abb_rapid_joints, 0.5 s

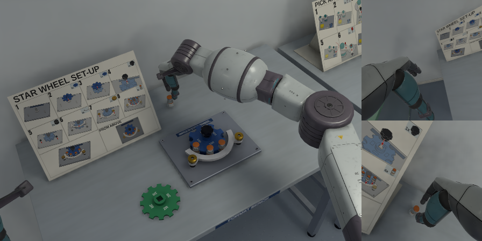R joints 134 51 -99 58 76 -59 35, 981 -570 76, 0 0 -100, 92 -39 0, 16, tips 22 33 153, 23 84 155, 8 54 93. L joints 142 43 -76 102 75 -93 57, 777 144 315, 0 1 -100, -100 -1 0, 119, tips 22 14 152, 30 -130 154, 6 -130 154. Torso joints 292. Camera 267 107 946, 49 -49 -72, -75 -66 -6
T_ROB_R: MoveAbsJ [134.0,50.8,-99.3,57.8,75.8,-58.9,34.9], vmax, fine, tool0;
T_ROB_R: g_MoveTo 16.3;
T_ROB_R: Set_thumb [21.6,32.5,153.0];
T_ROB_R: Set_index [22.7,84.3,155.0];
T_ROB_R: Set_middle [8.5,54.2,92.8];
T_ROB_L: MoveAbsJ [142.0,43.0,-75.8,102.0,74.9,-93.3,56.8], vmax, fine, tool0;
T_ROB_L: g_MoveTo 119.0;
T_ROB_L: Set_thumb [21.5,13.5,151.9];
T_ROB_L: Set_index [29.9,-129.7,153.6];
T_ROB_L: Set_middle [5.8,-130.2,154.5];
Set_torso [291.9];

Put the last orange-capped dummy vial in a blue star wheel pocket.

T_ROB_R: MoveAbsJ [132.1,50.0,-99.0,57.1,75.0,-57.4,35.6], vmax, fine, tool0;
T_ROB_R: g_MoveTo 9.4;
T_ROB_R: Set_thumb [21.6,36.5,153.0];
T_ROB_R: Set_index [23.7,78.3,155.0];
T_ROB_R: Set_middle [8.4,54.3,93.0];
